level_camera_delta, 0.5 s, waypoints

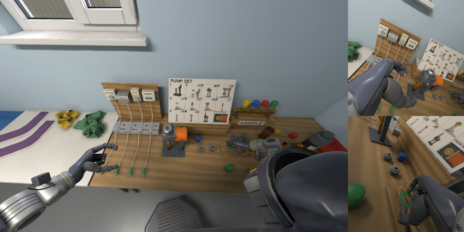R 395 749 347, -15 99 0, -72 -11 68, 23, tips 16 21 106, 17 73 107, 6 44 67, -9 41 59, -21 40 54. L -241 460 184, 83 48 29, 34 0 -94, 66, tips 15 -6 124, 24 -87 125, 6 -87 125, -10 -40 66, -21 -39 59. Base. Head -14 49. Camera 788, 0 75 66, 100 0 0

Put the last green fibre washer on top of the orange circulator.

R414354503500509491497t500502499i500497499m500500500r500500500l500500500 L499500500500500500501t500501500i500499500m501500500r500500500l500500499 B500500500
